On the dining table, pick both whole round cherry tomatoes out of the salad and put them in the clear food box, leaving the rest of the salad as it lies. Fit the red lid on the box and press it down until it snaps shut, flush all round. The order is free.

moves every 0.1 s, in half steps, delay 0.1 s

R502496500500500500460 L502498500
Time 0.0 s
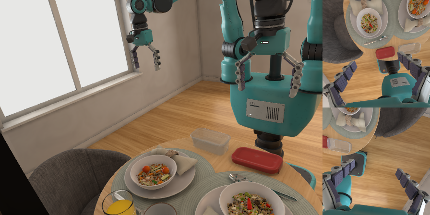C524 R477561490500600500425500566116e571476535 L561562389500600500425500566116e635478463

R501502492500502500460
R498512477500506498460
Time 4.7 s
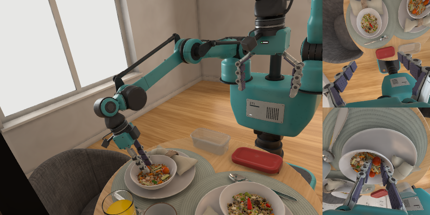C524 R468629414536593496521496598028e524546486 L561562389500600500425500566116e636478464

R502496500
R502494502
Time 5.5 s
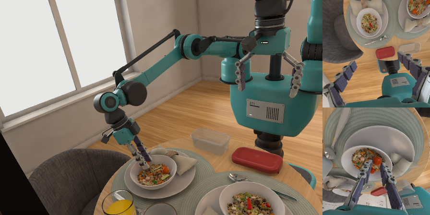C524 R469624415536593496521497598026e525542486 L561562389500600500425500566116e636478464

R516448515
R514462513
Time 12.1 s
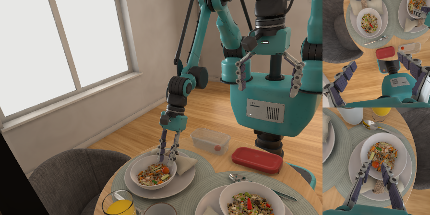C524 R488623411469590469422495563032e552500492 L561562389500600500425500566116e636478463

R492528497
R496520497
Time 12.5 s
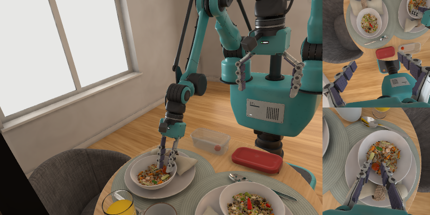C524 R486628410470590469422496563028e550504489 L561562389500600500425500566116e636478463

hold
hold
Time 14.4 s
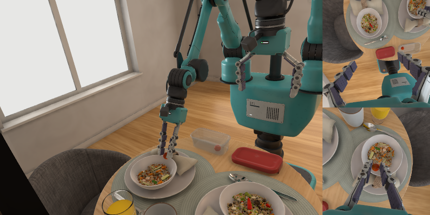C524 R488616413469590469422495563024e555495496 L561562389500600500425500566116e636478463

R526484525503502496500
R543476543505500493500
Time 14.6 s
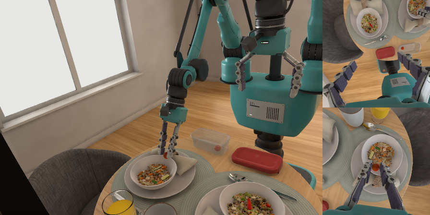C524 R489615414469590469423495563024e555495496 L561562389500600500425500566116e636478463

R558474558508500491500
R570476570510500490500
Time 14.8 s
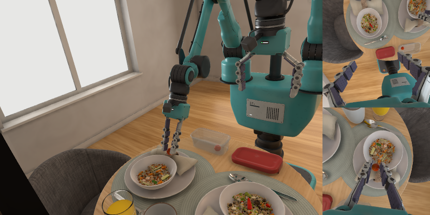C524 R493613417471591471423496563024e557493498 L561562389500600500425500566116e636478463

R581480580513502486500
R586484585515500484500
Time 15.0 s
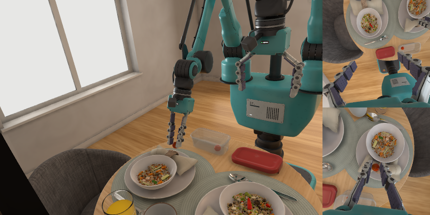C524 R499612423474593473423496563024e560489502 L561562389500600500425500566116e636478463

R588488587517500483500
R588490587517500483500
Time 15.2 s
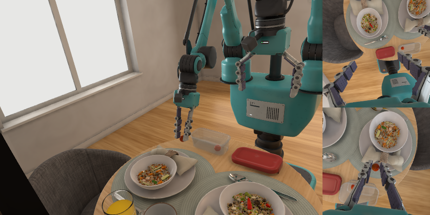C524 R506610431478595477423497563024e563486506 L561562389500600500425500566116e636478463

R588492587517502483500
R586504587515502484500
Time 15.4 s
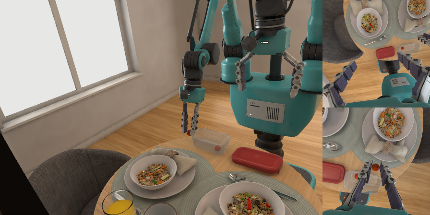C524 R514610438483597482422498563024e567483510 L561562389500600500425500566116e635478463

R582522582513502486500
R567552567510500490500
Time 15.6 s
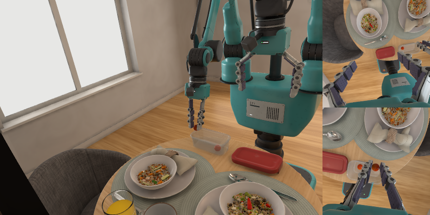C524 R521610446487598487423498564024e570481514 L561562389500600500425500566116e635478463

R550578548
R527590527
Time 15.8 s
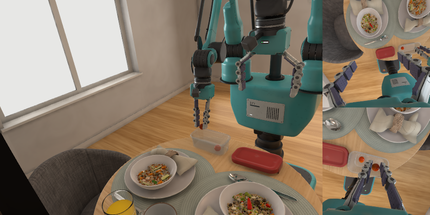C524 R527615451489599489423499564024e570480515 L561562389500600500425500566116e635478463

R514588513
R505572505
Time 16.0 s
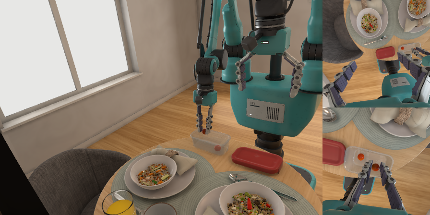C524 R529623453490599490423499563024e567483509 L561562389500600500425500566116e635478463

R504556503
R502538502
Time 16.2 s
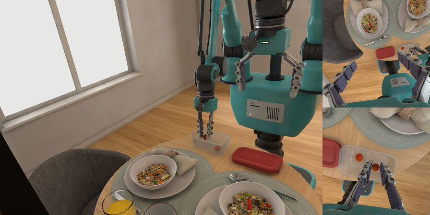C524 R529630454490599490423499563024e563487503 L561562388500600500425500566116e635478463

R502524502
R500512500
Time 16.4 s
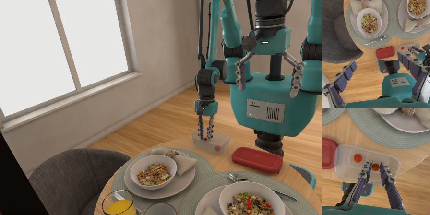C524 R529633454490599490423499563024e561490499 L561562389500600500425500566116e635478463

R500506500
hold
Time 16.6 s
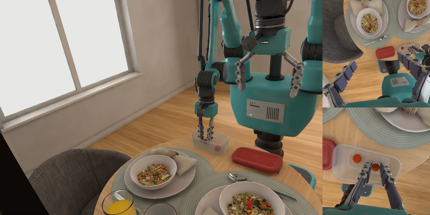C524 R529635454490599490423499563024e560491498 L561562389500600500425500566116e635478463

hold
hold
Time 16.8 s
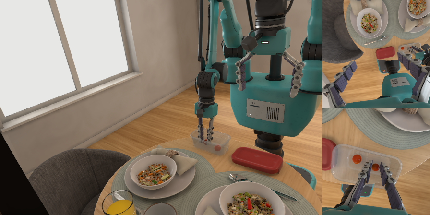C524 R529635454490599490423499563024e560492498 L561562389500600500425500566116e635478463

R502496502500500500507 L504508511500506500500
L507522520500512500500
L509536530500522500500
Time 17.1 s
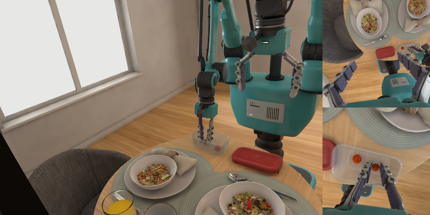C524 R529635454490599490423499563024e560492498 L561562389500600500426500567116e636478463

R502494502 L510546534500530498500
R500474502 L511552539500538498500
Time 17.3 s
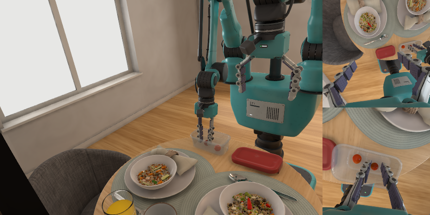C524 R529635454490599490423499563031e560492498 L562565391500600500429500571116e636478464

R500450500 L513554541500542498500
R502418500 L513552541500544498500
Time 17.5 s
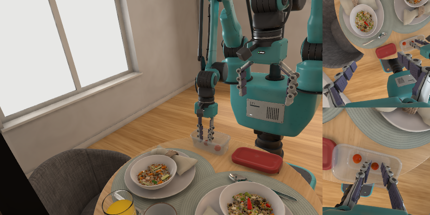C524 R529634454490599490423499563031e560491498 L563570394501600500437500578116e636478465

R502394502500500500540 L513550541500544498500
R498378510500492500540 L511548537500544498500
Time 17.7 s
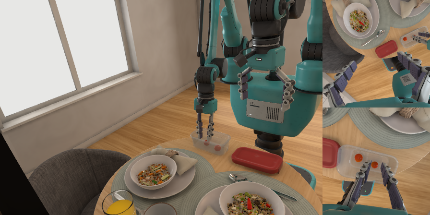C524 R529628454491599490423499563031e564487503 L564575398501600500448501585116e637477466

R494374523502484498540 L510548536500544498500
R483392550504472499540 L510546534500546498500
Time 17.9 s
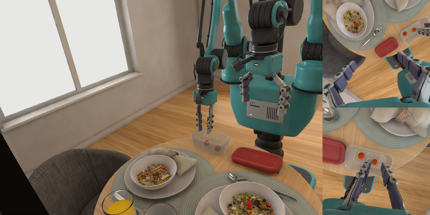C524 R529618454491599491422499563032e569482512 L565579401502600500460501591116e637477467

R471416578504464499540 L508544534500546498500
R462448597507456497540 L510544534500544498500
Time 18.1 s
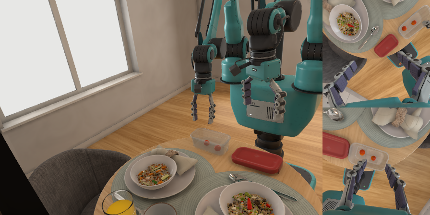C524 R528608457492599491418499557069e574477522 L565584404502600500472501596116e636477467

R460472605507454497532 L508544534500544498500
R460488606509454498500 L510544534500544498500
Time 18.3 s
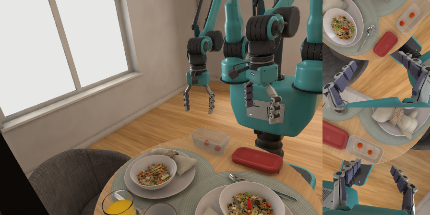C524 R525603465494599492412499547100e578475529 L566588406503600499486501599116e635478467

R460494606509454498500 L510544532500544498500
R458494608509454498500 L510544532500544498500
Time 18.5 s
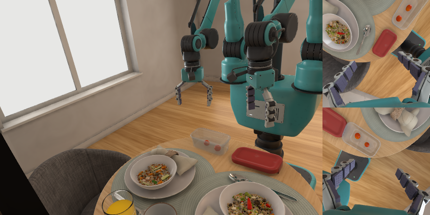C524 R521602473496600493406499534116e579475533 L567592409503600499499501600116e635478467

R459494610509454498500 L510546532500544498500
R460494605508460499500 L509548530500544498500
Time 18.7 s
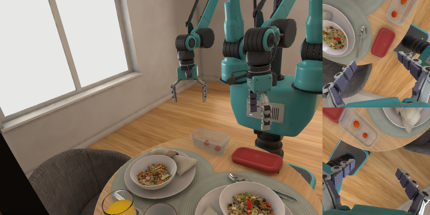C524 R518601482498600495402499521116e579474535 L567596412504600498512501599116e634478467

R464494597508466499500 L509552528500544498500
R471494578506474499500 L509556526500544498500
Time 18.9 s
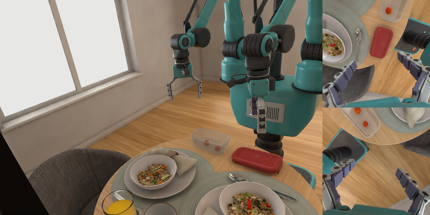C524 R514601491500600496400500508116e580474537 L568601415504600498526501597116e632479466

R478496561506482499500 L507560526500546498500
R486496540504488501500 L506566521500544498500
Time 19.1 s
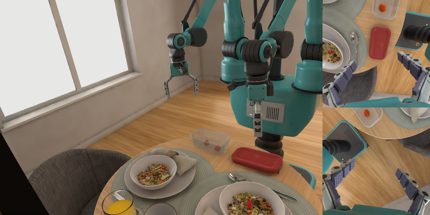C524 R511601499500600498400500500116e580474538 L569606417504600497538501592116e630480465

R491496525 L507570518500544498500
R495496513 L506570511500536498500
